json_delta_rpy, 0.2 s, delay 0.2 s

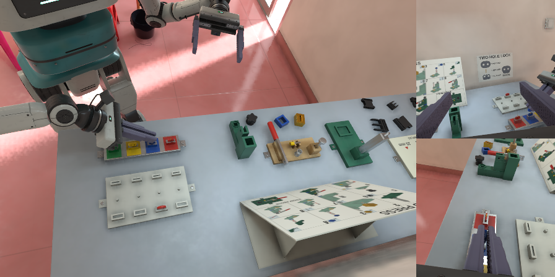R 450 45 853, 33 68 -65, 90 -43 1, 6. L 398 318 1025, 76 -64 -7, -64 -76 7, 128. Base. Camera 799 -139 1538, -31 41 -86, 61 77 15

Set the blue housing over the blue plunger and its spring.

{"right": {"position": {"x": 0.1, "y": 0.0, "z": -3.0}, "grip": 0.00}}
